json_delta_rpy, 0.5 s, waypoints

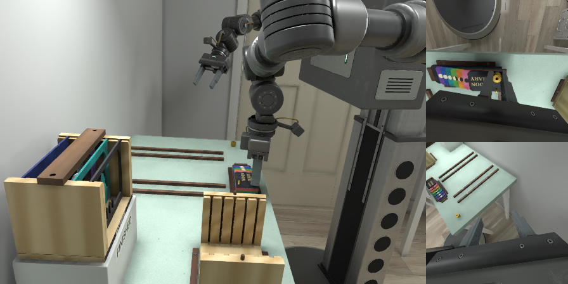R 415 -366 167, 50 50 -71, 71 -71 1, 63. L 379 172 51, 0 1 -100, 40 92 0, 17. Camera 662 876 441, -22 -90 -37, -98 21 6

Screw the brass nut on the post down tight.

{"right": {"position": {"x": 0.0, "y": 0.0, "z": -0.1}}, "left": {"position": {"x": 0.1, "y": -0.1, "z": -1.1}, "rotation": {"roll": 0.0, "pitch": 0.0, "yaw": -47.9}, "grip": 0.08}}
